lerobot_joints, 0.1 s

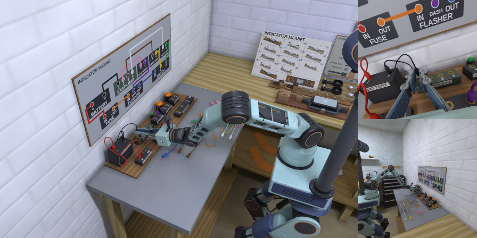R joints -43 56 -36 112 16 -49 26, 726 91 82, 96 -4 -27, -5 -100 -3, 11. Torso joints 340. Base. Camera 147 967 1009, 31 -71 -63, -92 -40 0
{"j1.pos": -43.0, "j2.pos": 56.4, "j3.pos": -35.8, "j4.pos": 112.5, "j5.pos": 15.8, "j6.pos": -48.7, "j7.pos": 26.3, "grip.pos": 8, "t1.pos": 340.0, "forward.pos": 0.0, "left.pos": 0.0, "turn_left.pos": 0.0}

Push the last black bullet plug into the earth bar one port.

{"j1.pos": -44.1, "j2.pos": 61.4, "j3.pos": -35.7, "j4.pos": 111.6, "j5.pos": 22.2, "j6.pos": -56.5, "j7.pos": 25.7, "grip.pos": 0, "t1.pos": 340.1, "forward.pos": 0.0, "left.pos": 0.2, "turn_left.pos": 0.0}
